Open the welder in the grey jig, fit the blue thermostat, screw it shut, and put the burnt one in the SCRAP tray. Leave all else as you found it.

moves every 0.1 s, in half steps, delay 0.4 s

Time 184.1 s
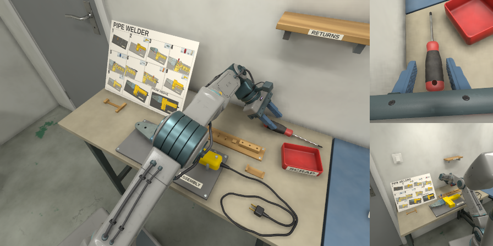C548 R579633370572562468446520418047e495582313

R470490449
R478492464
R488498483
hold
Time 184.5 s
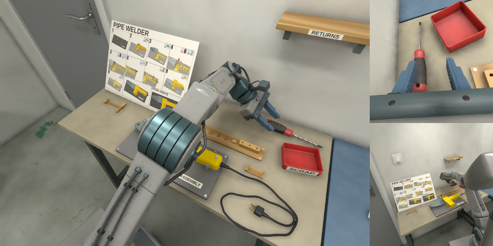C548 R572627361572561468446521418047e490572304

hold
R501500498
hold
R497498500
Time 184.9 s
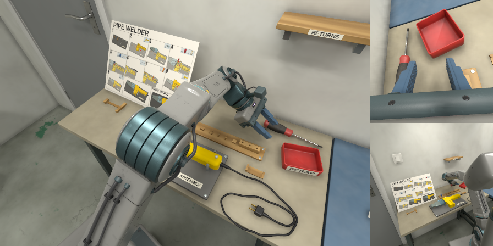C548 R567625353572561468446521418047e486565297

R488494505499494502500
R475486511496488502500
R461478512492482504500e464476493
R449474517491476505500e450470492
R435468519488472505500e440464484
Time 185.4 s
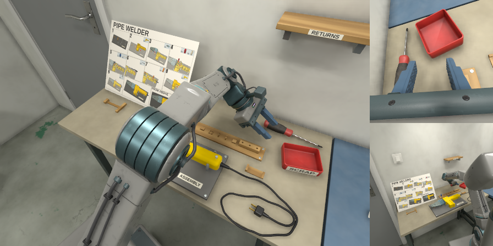C548 R566625353572562468447520418047e485564297

R426466514486466507500e435462475
R416464510485462508500e426460464
R408460504484458510500e421460455
R402462499484456510500e420460443
